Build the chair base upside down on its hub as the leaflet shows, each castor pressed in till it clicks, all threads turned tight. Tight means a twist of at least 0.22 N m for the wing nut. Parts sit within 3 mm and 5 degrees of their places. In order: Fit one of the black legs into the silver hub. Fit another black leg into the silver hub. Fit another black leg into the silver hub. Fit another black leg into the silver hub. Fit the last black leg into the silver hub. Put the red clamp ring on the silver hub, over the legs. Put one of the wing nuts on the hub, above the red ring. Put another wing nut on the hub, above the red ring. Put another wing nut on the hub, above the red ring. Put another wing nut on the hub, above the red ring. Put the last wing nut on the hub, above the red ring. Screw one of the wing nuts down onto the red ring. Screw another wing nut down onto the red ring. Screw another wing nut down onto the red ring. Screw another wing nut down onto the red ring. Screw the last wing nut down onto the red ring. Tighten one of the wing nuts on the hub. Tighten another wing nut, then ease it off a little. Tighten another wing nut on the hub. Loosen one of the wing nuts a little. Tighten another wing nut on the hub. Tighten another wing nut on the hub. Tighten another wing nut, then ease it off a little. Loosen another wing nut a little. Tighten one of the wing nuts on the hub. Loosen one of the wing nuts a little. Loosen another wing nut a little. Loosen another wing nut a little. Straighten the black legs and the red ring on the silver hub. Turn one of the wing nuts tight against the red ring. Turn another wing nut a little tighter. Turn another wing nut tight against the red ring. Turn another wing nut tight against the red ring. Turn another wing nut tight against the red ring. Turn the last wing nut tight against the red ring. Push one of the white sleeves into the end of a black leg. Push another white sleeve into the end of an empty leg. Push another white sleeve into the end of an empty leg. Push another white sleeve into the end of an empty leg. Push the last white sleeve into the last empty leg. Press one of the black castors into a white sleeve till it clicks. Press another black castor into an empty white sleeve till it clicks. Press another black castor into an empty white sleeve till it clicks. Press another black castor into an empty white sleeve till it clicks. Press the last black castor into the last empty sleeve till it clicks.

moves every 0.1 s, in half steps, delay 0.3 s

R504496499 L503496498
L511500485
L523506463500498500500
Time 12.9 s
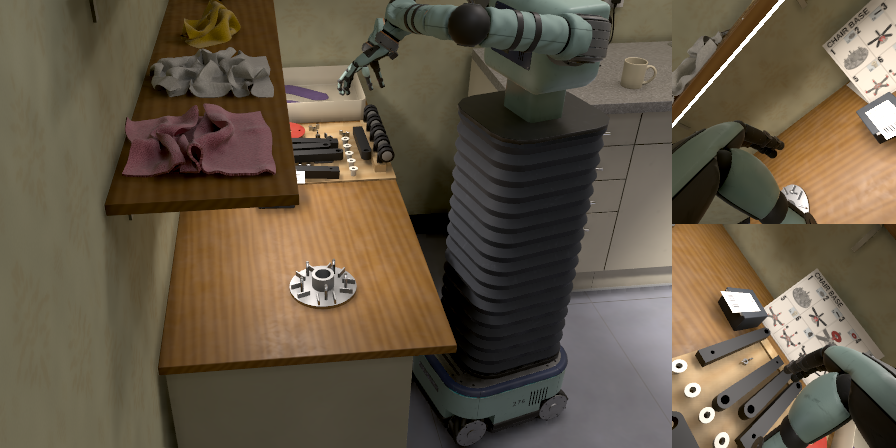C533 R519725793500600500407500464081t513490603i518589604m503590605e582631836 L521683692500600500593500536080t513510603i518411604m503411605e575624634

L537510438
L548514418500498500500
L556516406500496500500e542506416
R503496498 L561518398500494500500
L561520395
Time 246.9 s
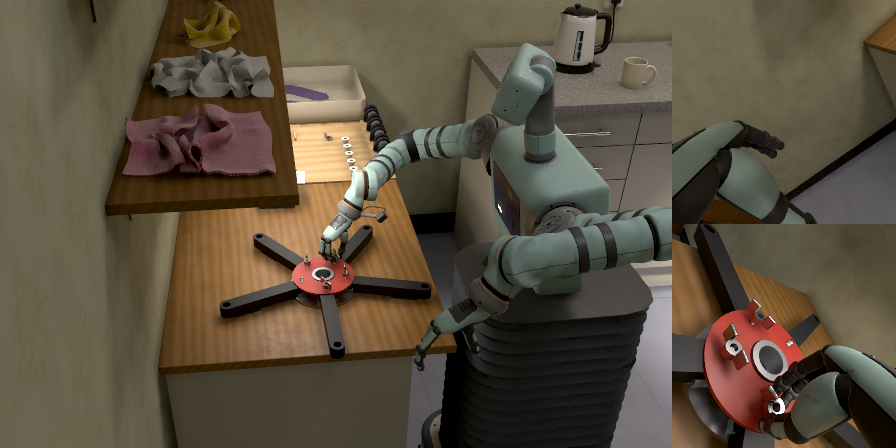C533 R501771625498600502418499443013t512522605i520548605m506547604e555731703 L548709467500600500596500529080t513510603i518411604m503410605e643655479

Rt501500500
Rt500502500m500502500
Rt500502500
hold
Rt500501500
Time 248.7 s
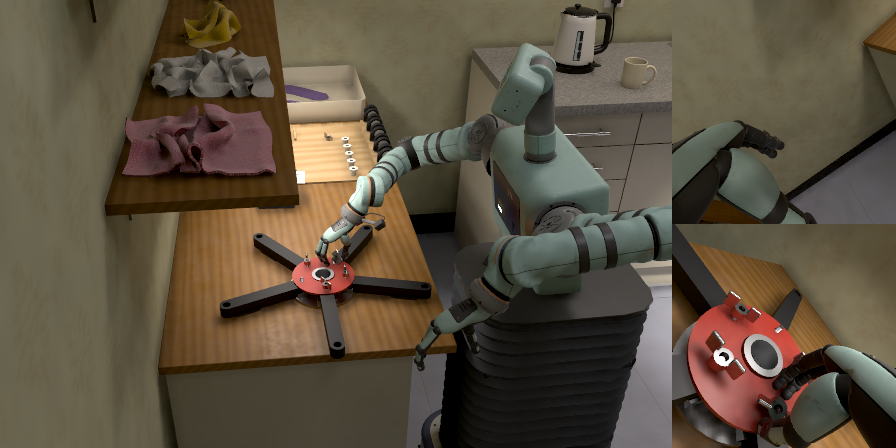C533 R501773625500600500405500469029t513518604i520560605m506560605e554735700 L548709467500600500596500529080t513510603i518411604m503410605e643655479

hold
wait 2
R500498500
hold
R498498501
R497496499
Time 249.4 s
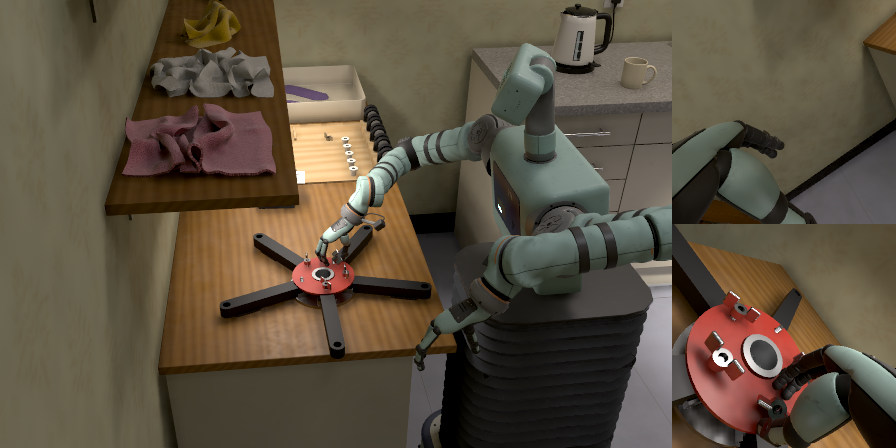C533 R501773625500600500405500469029t513518604i520560605m506560605e554735700 L548709467500600500596500529080t513510603i518411604m503410605e643655479

hold
R500494500
R500492500
R500492500
R498492501
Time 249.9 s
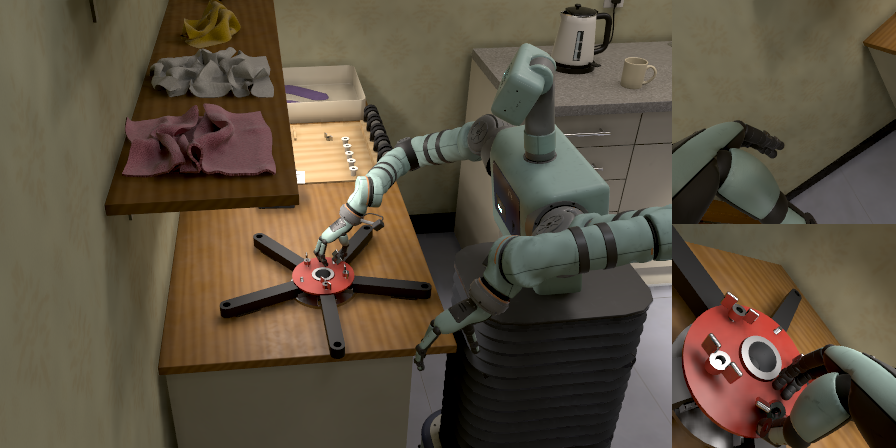C533 R500773625500600500405500469030t513518604i520560605m506560605e554735699 L548709467500600500596500529080t513510603i518411604m503410605e643655479

hold
R500494500
hold
hold
hold
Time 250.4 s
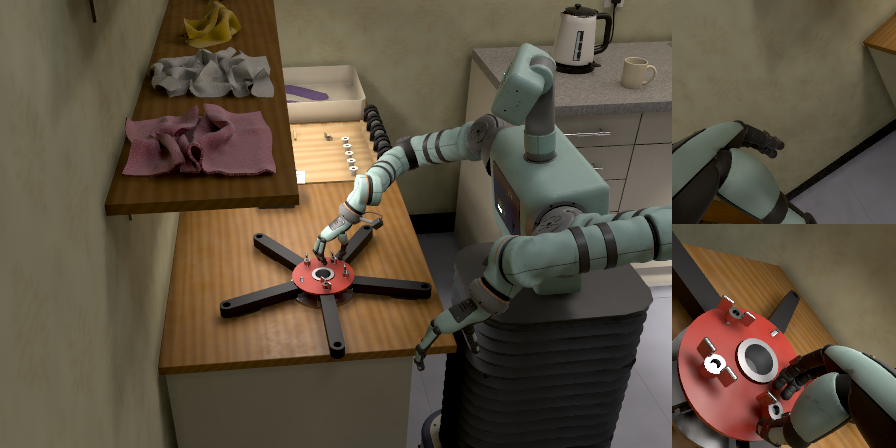C533 R500771625500600500405500469029t513518604i520560605m506560605e553734699 L548709467500600500596500529080t513510603i518411604m503410605e643655479

R504496502
hold
R507496503
R507494503
R507492503
R504490502
hold
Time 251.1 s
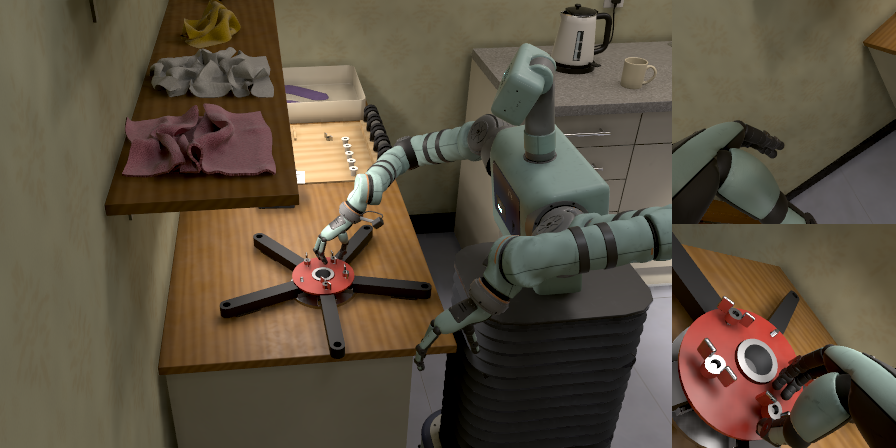C533 R500771625500600500405500469029t513518604i520560605m506560605e553734700 L548709467500600500596500529080t513510603i518411604m503410605e643655479

hold
hold
R503484501
R503470501
R503458501
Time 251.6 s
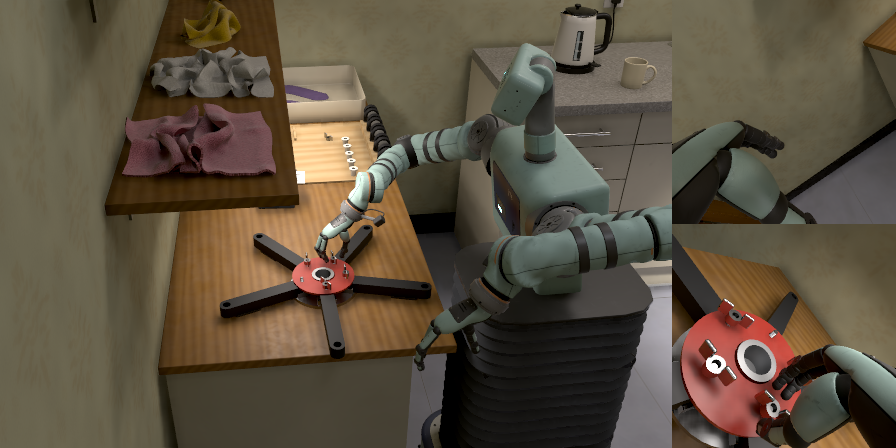C533 R501770625500600500405500469029t513518604i520560605m506560605e553733700 L548709467500600500596500529080t513510603i518411604m503410605e643655479

R503448501
R501450502
R501458502
R503476501
hold
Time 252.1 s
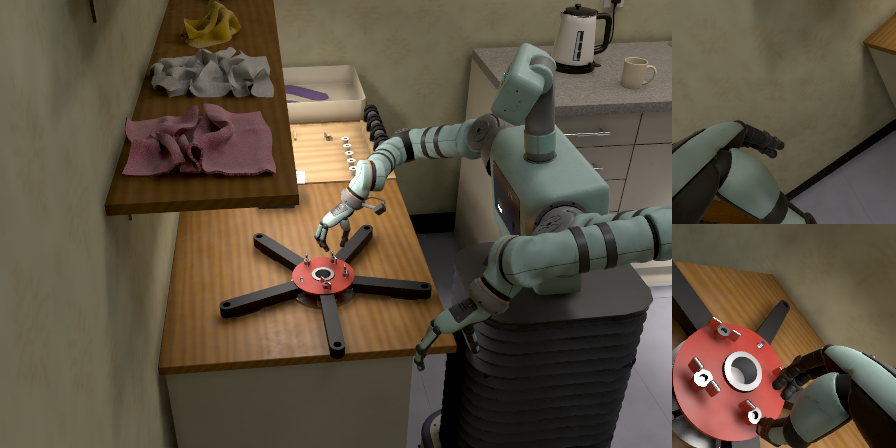C533 R501760625500600500405500469029t513518604i520560605m506560605e551729701 L548709467500600500596500529080t513510603i518411604m503410605e643655479

R501496502
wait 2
B500495500
B500487500
B500478500
B500469500
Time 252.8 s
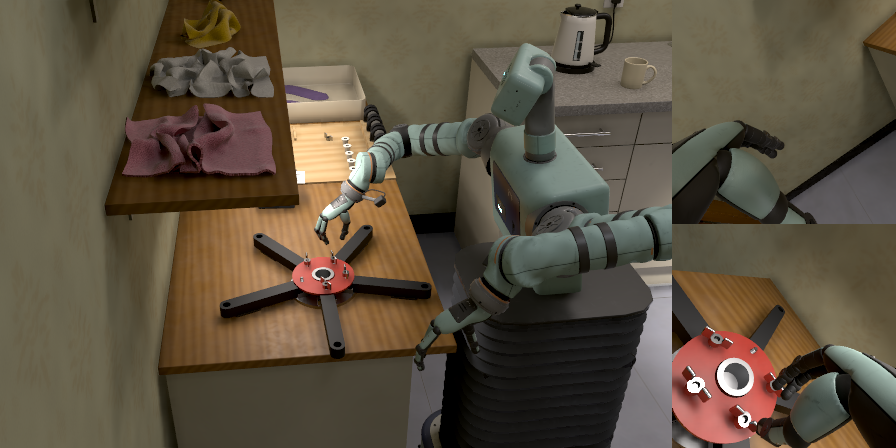C533 R501756625500600500405500469029t513518604i520560605m506560605e549725701 L548709467500600500596500529080t513510603i518411604m503410605e643655479

B501461501
B501454501
B500447500
B500442500
B501438501
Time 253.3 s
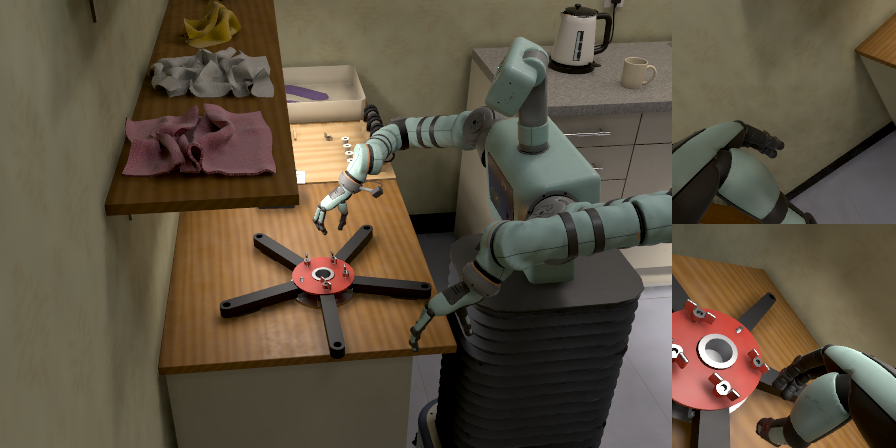C533 R499756638500600501405500469029t513518604i520560605m506560605e548725715 L546709480500600500596500529080t513510603i518411604m503410605e641655493

B501434501
B501433501
B501433501
B500433500
B500436500
